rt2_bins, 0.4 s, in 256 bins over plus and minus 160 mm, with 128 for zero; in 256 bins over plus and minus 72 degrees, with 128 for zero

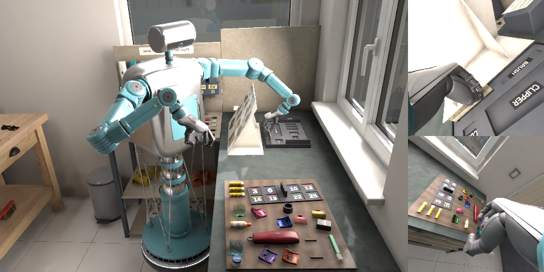R 440 -270 289, 0 0 -100, 97 26 0, 25, tips 16 19 107, 16 75 107, 6 44 74. L 351 464 52, -8 -5 -100, 85 51 -9, 0, tips 15 -39 123, 21 -52 125, 4 -52 125. Base. Camera 1165 -1125 878, -57 70 -44, 79 61 -5

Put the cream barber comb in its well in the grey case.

0 128 128 128 128 128 128 189 128 128 128 128 128 128 128 128 128 129 128 123 131 128 126 255 128 128 128 128 128 128 128 128 128 128 128 128
